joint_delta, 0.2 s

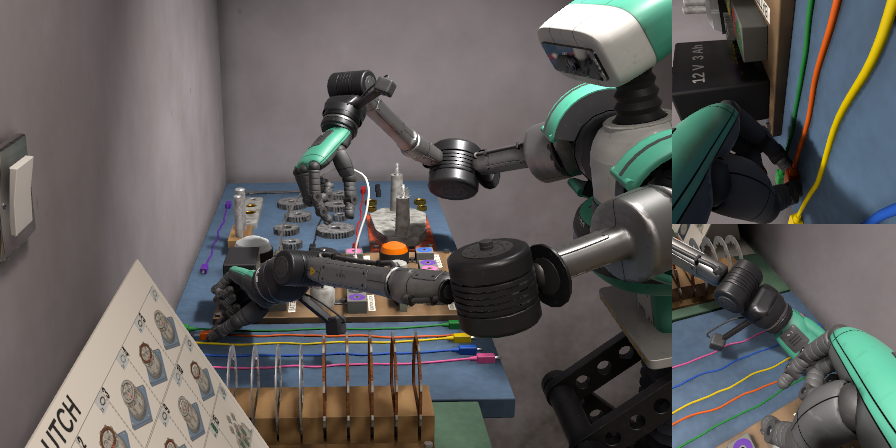R joints 73 38 -38 105 84 -85 22, 504 -64 168, -24 29 -93, 78 63 0, 16, tips 15 25 124, 15 68 125, 6 44 74, -10 40 66, -21 39 59. L joints 91 32 -93 82 68 -22 -45, 691 14 6, 76 0 -64, -1 100 0, 0, tips 15 -36 124, 16 -59 125, 7 -44 67, -10 -40 60, -22 -40 54. Torso joints 191. Base. Camera 489 1377 591, 1 -96 -29, -100 -1 -2

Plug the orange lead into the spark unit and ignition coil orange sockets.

R505498501500502496504499t500500500i500500500m500500500r500500500l500500500 L509511513522471477536499t501493498i501505499m500500499r500500500l500500499 B500500500
